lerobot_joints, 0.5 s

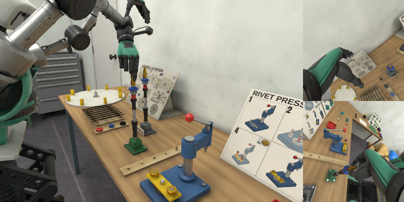R joints 146 5 -127 80 -54 110 -27, 479 -83 315, 0 -1 -100, -21 -98 1, 8, tips 14 30 124, 16 60 125, 7 45 64, -10 43 56, -22 41 51. L joints 113 12 -31 58 37 -115 21, 600 157 534, 0 0 -100, -100 0 0, 96, tips 15 12 123, 21 -106 124, 4 -106 125, -13 -107 122, -28 -104 102. Torso joints 210. Base. Camera 211 -779 468, 42 85 -32, 90 -44 -1
{"right_j1.pos": 145.8, "right_j2.pos": 4.7, "right_j3.pos": -127.2, "right_j4.pos": 79.8, "right_j5.pos": -53.5, "right_j6.pos": 109.9, "right_j7.pos": -26.7, "right_grip.pos": 8, "right_thumb_x.pos": 13.7, "right_thumb_y.pos": 30.2, "right_thumb_z.pos": 124.3, "right_index_x.pos": 15.7, "right_index_y.pos": 60.2, "right_index_z.pos": 125.3, "right_middle_x.pos": 6.8, "right_middle_y.pos": 45.5, "right_middle_z.pos": 63.6, "right_ring_x.pos": -9.7, "right_ring_y.pos": 42.9, "right_ring_z.pos": 56.2, "right_little_x.pos": -22.0, "right_little_y.pos": 41.3, "right_little_z.pos": 50.8, "left_j1.pos": 113.1, "left_j2.pos": 11.5, "left_j3.pos": -30.8, "left_j4.pos": 58.2, "left_j5.pos": 36.7, "left_j6.pos": -115.4, "left_j7.pos": 20.9, "left_grip.pos": 100, "left_thumb_x.pos": 15.0, "left_thumb_y.pos": 12.0, "left_thumb_z.pos": 123.1, "left_index_x.pos": 21.1, "left_index_y.pos": -105.6, "left_index_z.pos": 124.2, "left_middle_x.pos": 4.0, "left_middle_y.pos": -106.2, "left_middle_z.pos": 125.3, "left_ring_x.pos": -12.6, "left_ring_y.pos": -106.9, "left_ring_z.pos": 121.5, "left_little_x.pos": -28.1, "left_little_y.pos": -104.4, "left_little_z.pos": 102.2, "t1.pos": 210.0, "forward.pos": 0.0, "left.pos": 0.0, "turn_left.pos": 0.0}

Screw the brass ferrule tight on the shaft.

{"right_j1.pos": 149.5, "right_j2.pos": 23.4, "right_j3.pos": -117.9, "right_j4.pos": 107.6, "right_j5.pos": -81.5, "right_j6.pos": 90.2, "right_j7.pos": -66.5, "right_grip.pos": 11, "right_thumb_x.pos": 14.9, "right_thumb_y.pos": 29.1, "right_thumb_z.pos": 124.3, "right_index_x.pos": 14.7, "right_index_y.pos": 65.2, "right_index_z.pos": 125.3, "right_middle_x.pos": 5.8, "right_middle_y.pos": 43.2, "right_middle_z.pos": 71.8, "right_ring_x.pos": -9.6, "right_ring_y.pos": 40.6, "right_ring_z.pos": 64.8, "right_little_x.pos": -21.1, "right_little_y.pos": 40.0, "right_little_z.pos": 56.0, "left_j1.pos": 112.9, "left_j2.pos": 11.6, "left_j3.pos": -30.8, "left_j4.pos": 58.3, "left_j5.pos": 36.6, "left_j6.pos": -115.4, "left_j7.pos": 20.9, "left_grip.pos": 100, "left_thumb_x.pos": 15.0, "left_thumb_y.pos": 12.0, "left_thumb_z.pos": 123.1, "left_index_x.pos": 21.1, "left_index_y.pos": -105.6, "left_index_z.pos": 124.2, "left_middle_x.pos": 4.0, "left_middle_y.pos": -106.2, "left_middle_z.pos": 125.3, "left_ring_x.pos": -12.6, "left_ring_y.pos": -106.9, "left_ring_z.pos": 121.5, "left_little_x.pos": -28.2, "left_little_y.pos": -104.4, "left_little_z.pos": 102.2, "t1.pos": 210.4, "forward.pos": -0.1, "left.pos": 0.2, "turn_left.pos": 0.0}
